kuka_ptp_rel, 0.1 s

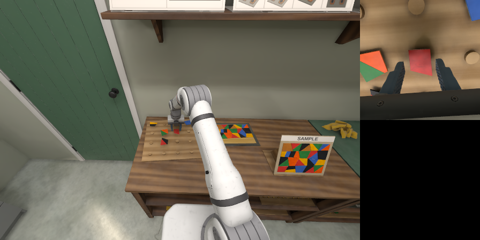R joints -18 58 77 0 45 12, 676 202 823, 0 0 -100, 11 -99 0, 49. Torso joints 533. Base. Camera 6 153 1568, 72 2 -70, 3 -100 0

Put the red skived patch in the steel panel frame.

PTP_REL {A1 0.08, A2 0.54, A3 -0.04, A4 -0.01, A5 -0.49, A6 -0.06}
GRIP(34.4)
